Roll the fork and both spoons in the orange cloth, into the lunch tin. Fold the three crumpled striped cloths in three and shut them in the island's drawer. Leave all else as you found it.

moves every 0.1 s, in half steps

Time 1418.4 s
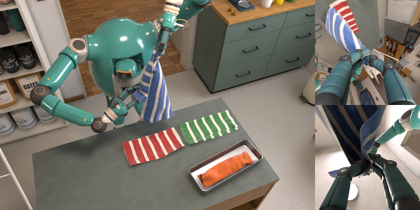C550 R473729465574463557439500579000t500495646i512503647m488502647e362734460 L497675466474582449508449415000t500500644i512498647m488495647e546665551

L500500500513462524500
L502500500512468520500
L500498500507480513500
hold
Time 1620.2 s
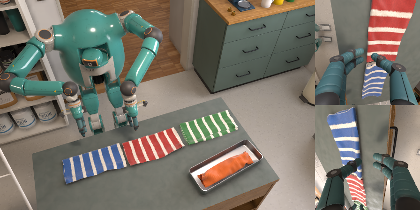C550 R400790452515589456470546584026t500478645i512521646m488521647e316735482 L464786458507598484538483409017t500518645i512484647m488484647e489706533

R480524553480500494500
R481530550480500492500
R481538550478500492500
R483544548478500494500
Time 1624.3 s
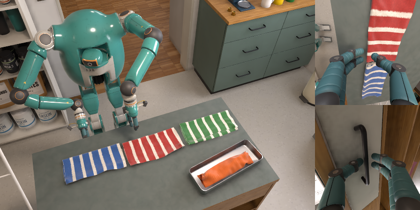C550 R396835461530553421481585549017t500482645i512517646m488515647e312771494 L464786458507598484538482409017t500518645i512484647m488484647e489706533

Rt500504500i500495500m500494500
Rt500504500i500495500m500494500
Rt500504500i500495500m500494499
Rt500504500i500495500m500494499
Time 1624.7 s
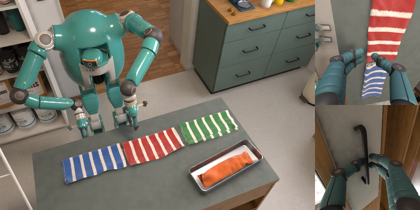C550 R396835461530553421481585549006t500487645i512511647m488509647e312771494 L464786458507598484538482409017t500518645i512484647m488484647e489706533

Rt500504500i500495500m500495500
Rt500502500i500495500m500496500
Rt500499500i500495500
Rt500506497i500496498m500497498
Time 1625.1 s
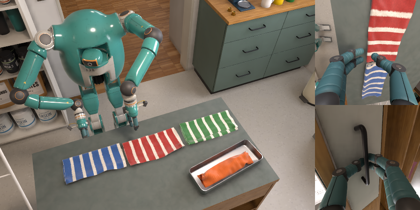C550 R396835461530553421481585549000t500488646i512506647m488504646e312771494 L464786458507598484538482409017t500518645i512484647m488484647e489706533

Rt500515493i500491495m500491495
Rt500523487i500486491m500485491
Rt500523487i500485492m500484491
Rt500519489m500485492
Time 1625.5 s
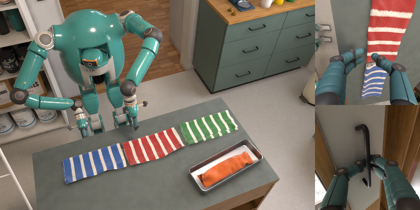C550 R396835461530553421481585549000t500496642i512501643m488500644e312771494 L464786458507598484538483409017t500518645i512484647m488484647e489706533

hold
hold
R497500507t500518490
R496500511
R495500515
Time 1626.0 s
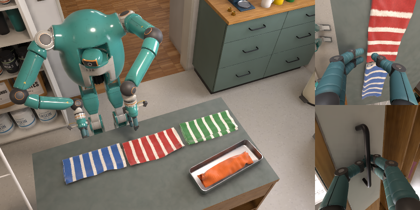C550 R395835462530553421481585549000t500496642i512501644m488500644e312771495 L464786458507598484538483409017t500518645i512484647m488484647e489706533

R495500515i500487493
R496500513t500518489m500485492
R496500513
R496500513
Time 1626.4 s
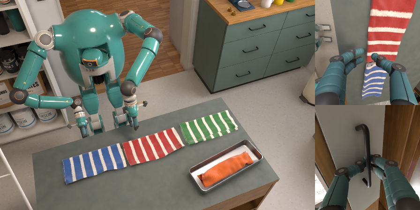C550 R394835465530553421481585550000t500496642i512501644m488500644e311771495 L464786458507598484538483409017t500518645i512484647m488484647e489706533

R494500513
R494500513
R496500513
R496500513
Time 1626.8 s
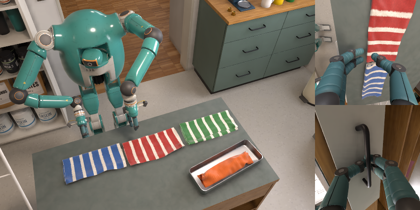C550 R393835467530553421481585549000t500496642i512501644m488500644e310772496 L464786458507598484538483409017t500518645i512484647m488484647e489706533

R497500515
R495500515
R494500513
R496500513
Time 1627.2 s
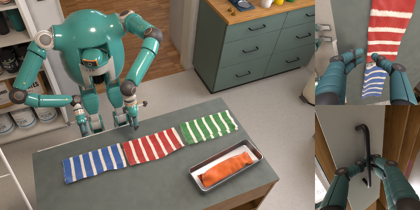C550 R392835469530553421481585550000t500496642i512501644m488500644e310772497 L464786458507598484538482409017t500518645i512484647m488484647e489706533

R496500513
R496500513
R496500513
R496500513
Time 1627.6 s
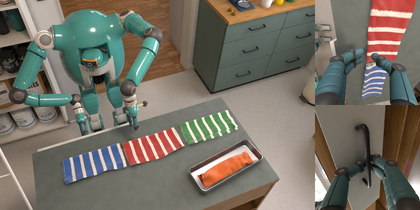C550 R392835472530553421481585550000t500496642i512501644m488500644e309773497 L464786458507598484538483409017t500518645i512484647m488484647e489706533

R494500513
R494500513
R494500513
R496500513
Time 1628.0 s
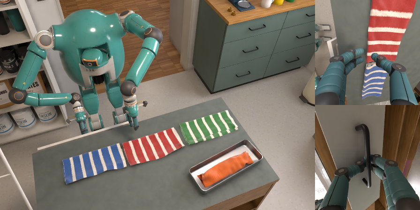C550 R391835474530553421481585550000t500496642i512501644m488500644e308774498 L464786458507598484538483409017t500518645i512484647m488484647e489706533

R496500513
R495500515
R495500515
R496500513
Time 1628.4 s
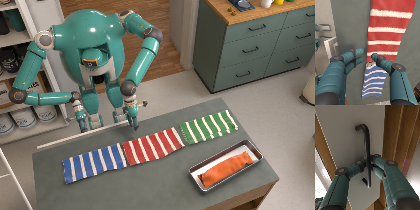C550 R390835476530553421481585550000t500496642i512501644m488500644e307774499 L464786458507598484538482409017t500518645i512484647m488484647e489706533

R496500513
R496500513
R496500513
R496500513
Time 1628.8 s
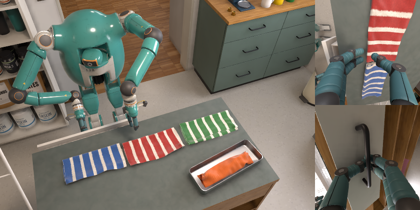C550 R389835479530553421481585550000t500496642i512501644m488500644e307775500 L464786458507598484538482409017t500518645i512484647m488484647e489706533

R494500513
R494500513
R496500513
R496500513
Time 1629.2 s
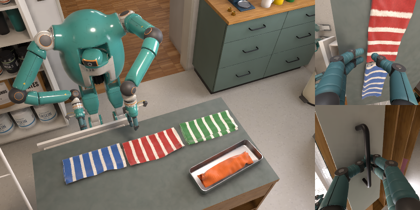C550 R388835481530553421481585550000t500496642i512501644m488500644e306776501 L464786458507598484538483409017t500518645i512484647m488484647e489706533

R496500513
R494500513
R495500515
R496500513
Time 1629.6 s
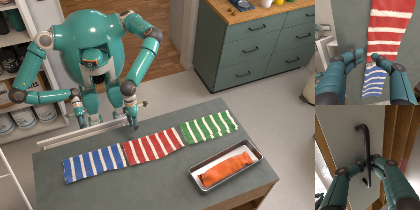C550 R387835483530553421481585550000t500496642i512501644m488500644e306777501 L464786458507598484538482409017t500518645i512484647m488484647e489706533

R496500513
R496498513
R497498515
R496500513
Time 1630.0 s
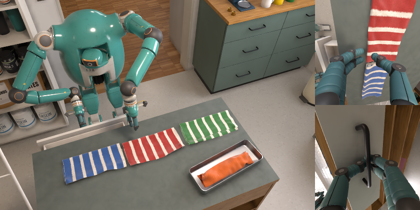C550 R386835486530553421481585550000t500496642i512501644m488500644e305778503 L464786458507598484538483409017t500518645i512484647m488484647e489706533

R496500513
R496500513
R496500513
R496498513
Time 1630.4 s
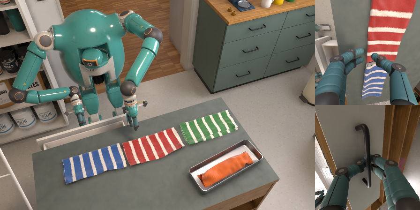C550 R385835488530553421481585550000t500496642i512501644m488500644e305778503 L464786458507598484538482409017t500518645i512484647m488484647e489706533

R496498513
R496500513
R496500513
R495498515
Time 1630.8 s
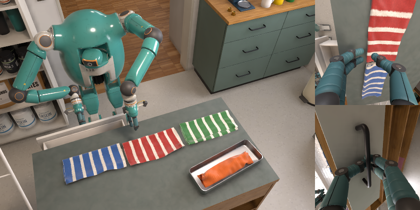C550 R384835490530553421481585550000t500496642i512501644m488500644e304779504 L464786458507598484538482409017t500518645i512484647m488484647e489706533

R495498515
R496500513
R496500513
R496498513
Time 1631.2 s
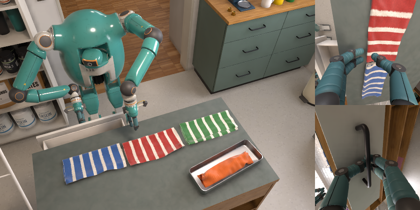C550 R383835493530553421481585550000t500496642i512501644m488500644e303780505 L464786458507598484538482409017t500518645i512484647m488484647e489706533

R496498513
R496500513
R496500513
R496498513
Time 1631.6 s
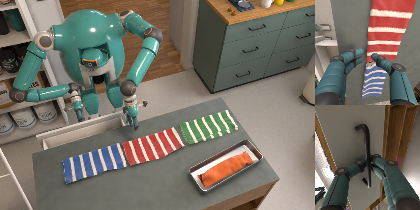C550 R383835495530553421481585550000t500496642i512501644m488500644e303781506 L464786458507598484538482409017t500518645i512484647m488484647e489706533

R496498513
R496500513
R496500513
R497498515
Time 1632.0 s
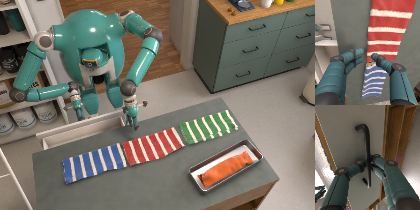C550 R382835497530553421481585550000t500496642i512501644m488500644e302781507 L464786458507598484538482409017t500518645i512484647m488484647e489706533

R497498515
R496500513
R496500513
R496498513
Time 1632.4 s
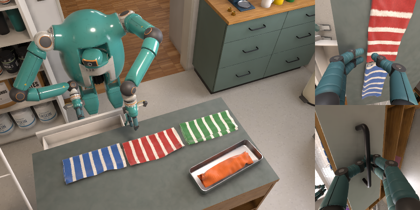C550 R381835499530553421481585550000t500496642i512501644m488500644e302782509 L464786458507598484538482409017t500518645i512484647m488484647e489706533

R497498515
R496500513
R496500513
R496498513
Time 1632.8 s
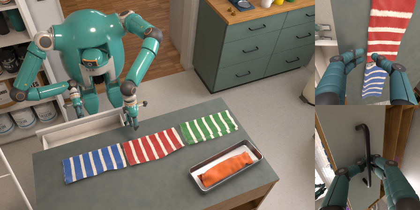C550 R380835502530553421481585550000t500496642i512501644m488500644e301783510 L464786458507598484538482409017t500518645i512484647m488484647e489706533

R496498513
R496500513
R496500513
R497498515
